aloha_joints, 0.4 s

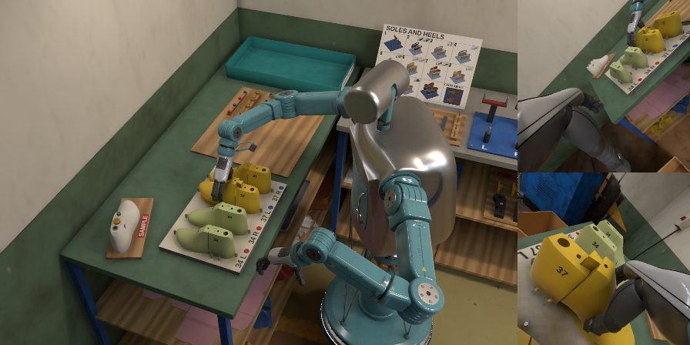R joints 78 36 -66 83 82 -63 -22, 596 -132 874, 2 -1 -100, 47 88 0, 66, tips 15 7 125, 21 86 125, 4 88 125. L joints 32 79 -3 122 89 -74 4, 450 350 997, 0 0 -100, -87 50 0, 96, tips 15 12 123, 21 -106 124, 4 -106 125. Torso joints 236. Base. Camera 570 1283 2246, -5 -74 -67, -100 10 -3
[0.564, 1.387, -0.052, 2.121, 1.551, -1.292, 0.069, 1.00, 0.015, 0.012, 0.123, 0.021, -0.106, 0.124, 0.004, -0.106, 0.125, 1.358, 0.621, -1.144, 1.448, 1.436, -1.093, -0.388, 0.68, 0.015, 0.007, 0.125, 0.021, 0.086, 0.125, 0.004, 0.088, 0.125, 0.236, 0.000, 0.000, 0.000]

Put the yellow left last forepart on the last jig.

[0.561, 1.387, -0.052, 2.120, 1.550, -1.290, 0.068, 1.00, 0.015, 0.012, 0.123, 0.021, -0.106, 0.124, 0.004, -0.106, 0.125, 1.322, 0.615, -1.159, 1.432, 1.417, -1.048, -0.405, 0.53, 0.017, 0.047, 0.117, 0.020, 0.060, 0.121, 0.004, 0.073, 0.123, 0.236, 0.000, 0.000, 0.000]
